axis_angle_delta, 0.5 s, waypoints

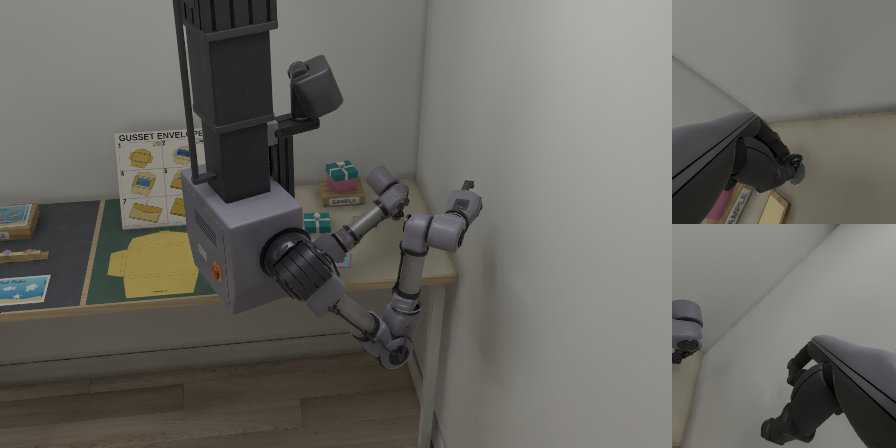R 527 -150 1134, 58 35 -73, 53 52 67, 63, tips 15 5 124, 22 42 64, 5 125 121, -11 38 58, -27 36 55. L 626 269 884, 6 21 -98, -88 -45 -15, 0, tips 15 -42 124, 21 -56 125, 5 -50 125, -12 -43 56, -28 -40 50. Base. Camera -586 -1413 2187, 43 72 -55, 86 -51 0

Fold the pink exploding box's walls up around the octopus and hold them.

right position: 0.0 0.0 0.0; thumb: 0.0 0.0 0.0; index: 0.0 0.0 0.0; middle: 0.0 -0.1 0.0; ring: 0.0 0.0 0.0; little: 0.0 -0.1 0.0
left position: -0.3 -0.6 0.6; rotation: -0.04 0.01 -1.00 9.1; gripper: 0.0; thumb: 0.2 -1.3 -0.4; index: -0.1 0.8 -0.3; middle: 0.0 0.6 -0.3; ring: 0.0 0.0 0.0; little: 0.0 0.1 0.1
base: 0.0 0.0 0.0
